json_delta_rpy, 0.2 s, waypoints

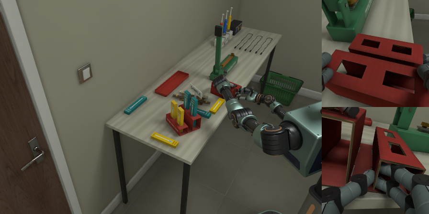R 764 -137 25, 90 38 -20, 42 -86 27, 0, tips 0 -7 145, 12 9 146, -12 4 147. L 803 -47 105, 58 -61 -54, -75 -66 -7, 115, tips 0 66 146, 12 -66 147, -12 -66 147. Base. Camera -489 971 1130, 73 -31 -61, -39 -92 0

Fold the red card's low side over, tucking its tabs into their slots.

{"right": {"position": {"x": 2.2, "y": -1.3, "z": -2.9}, "rotation": {"roll": -0.3, "pitch": 0.0, "yaw": 0.1}, "thumb": {"thumb_x": 0.0, "thumb_y": 22.2, "thumb_z": -12.1}, "index": {"index_x": 0.0, "index_y": -24.7, "index_z": -13.8}, "middle": {"middle_x": 0.0, "middle_y": -15.3, "middle_z": -7.9}}, "left": {"position": {"x": -0.7, "y": 0.1, "z": -12.9}, "rotation": {"roll": 1.3, "pitch": 0.3, "yaw": -0.1}, "thumb": {"thumb_x": 0.0, "thumb_y": -0.2, "thumb_z": -0.4}, "index": {"index_x": 0.0, "index_y": 0.5, "index_z": -0.1}, "middle": {"middle_x": 0.0, "middle_y": 0.3, "middle_z": -0.5}}}
